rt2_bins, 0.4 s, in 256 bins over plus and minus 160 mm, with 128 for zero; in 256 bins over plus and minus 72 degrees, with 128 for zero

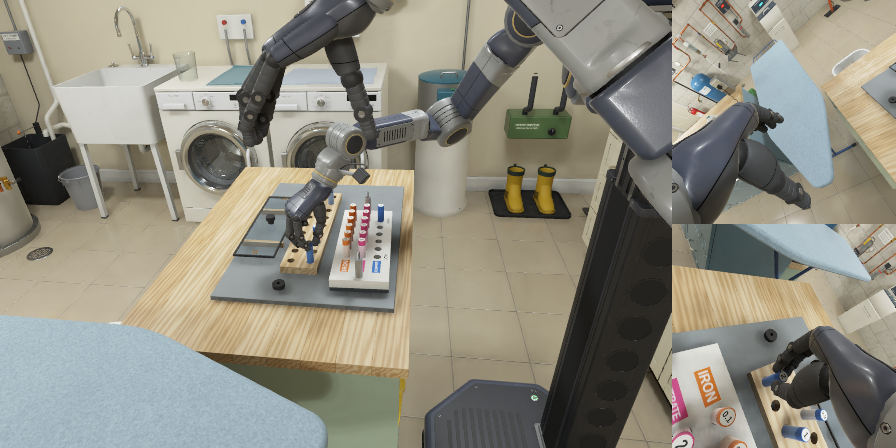R 531 -18 81, 0 0 -100, 78 63 0, 9, tips 15 34 124, 24 56 125, 6 58 126, -10 40 63, -21 40 57. L 420 362 471, 0 0 -100, -100 0 0, 96, tips 15 12 123, 21 -106 124, 4 -106 125, -13 -107 122, -28 -104 102. Base. Camera 321 816 627, 15 -85 -50, -99 -15 -5

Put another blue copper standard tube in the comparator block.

0 121 121 182 128 128 134 255 128 129 128 128 128 128 127 127 128 128 128 126 128 128 126 128 128 128 128 128 128 0 128 128 128 128 128 128 128 128 128 128 128 128 128 128 128 128 128 128
